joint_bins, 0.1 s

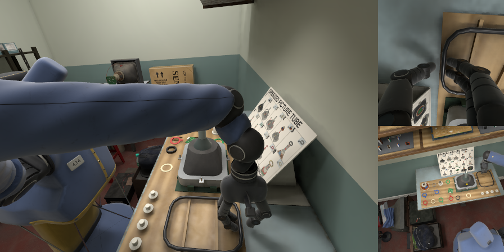R joints 134 28 -133 92 -68 35 -34, 836 -232 32, 3 0 -100, -100 -3 -3, 23, tips 0 -24 177, 15 22 178, -15 22 178. Torso joints 331. Base. Camera 778 -560 522, -18 86 -48, 98 16 -8

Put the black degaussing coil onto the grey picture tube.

128 128 128 128 128 128 128 35 128 130 128 128 126 128 128 126 128 128 128 128 128
